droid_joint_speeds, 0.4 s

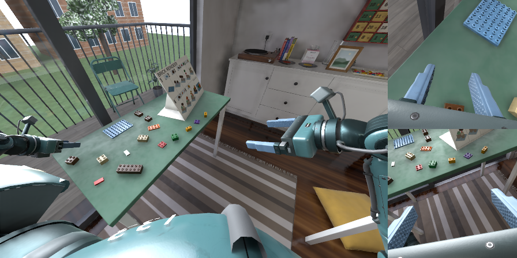R joints 33 31 -15 133 -114 86 -4, 426 -93 227, 45 69 -56, 85 -52 5, 110. L joints 68 114 -100 97 -52 19 -41, 324 643 62, 68 7 -73, 10 -99 0, 51. Torso joints 291. Base. Camera 110 23 486, 72 21 -67, 28 -96 0

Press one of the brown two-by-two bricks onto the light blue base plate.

[0.00, 0.00, 0.00, -0.01, 0.00, 0.00, 0.00, 0.00, 0.89, 0.50, -0.64, 0.21, 0.29, 0.00, -0.81, 0.53, 0.000, 0.000, 0.000, 0.000]
